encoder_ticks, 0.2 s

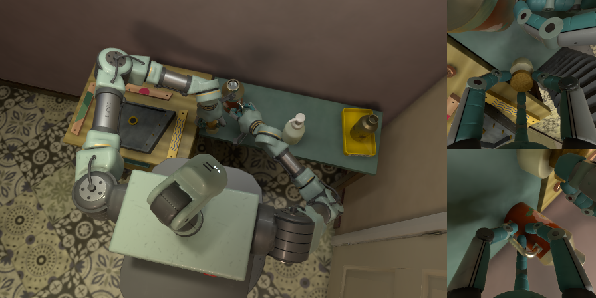R joints 21 27 -49 109 37 -58 35, 507 -29 62, 60 52 -60, 50 34 80, 16, tips 0 -16 147, 13 8 147, -14 8 147. L joints 84 20 -114 102 -124 78 -46, 441 65 75, 0 0 -100, -35 -94 0, 43, tips 0 30 147, 25 -14 147, -25 -15 147. Torso joints 351. Base. Camera -32 -98 1238, 30 8 -95, 20 -98 -1
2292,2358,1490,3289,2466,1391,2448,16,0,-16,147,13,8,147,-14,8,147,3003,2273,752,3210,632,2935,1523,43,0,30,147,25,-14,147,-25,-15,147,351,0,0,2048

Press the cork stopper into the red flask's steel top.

2292,2358,1490,3290,2466,1391,2448,16,0,-16,147,14,8,147,-14,8,147,3003,2273,752,3210,632,2935,1523,24,0,21,145,16,-9,144,-16,-10,144,351,0,0,2048
